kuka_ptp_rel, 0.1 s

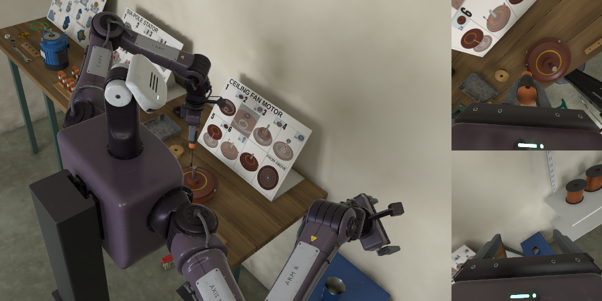R joints 81 112 -53 127 -60 -4 -39, 463 -462 426, 81 -9 -57, -34 -88 -33, 110. L joints 126 46 -133 107 -71 19 -78, 464 263 207, -3 3 -100, -68 -73 0, 31. Torso joints 820. Base. Camera -334 -700 1266, 53 52 -67, 75 -65 9

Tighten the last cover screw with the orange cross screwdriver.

R: PTP_REL {A1 0.03, A2 -0.14, A3 0.34, A4 -0.08, A5 -0.36, A6 0.11, A7 0.09}
L: PTP_REL {A1 -0.42, A2 0.66, A3 1.07, A4 0.20, A5 -0.92, A6 -0.81, A7 -11.99}
L: GRIP(21.9)
SET_torso({t1 -1.5})
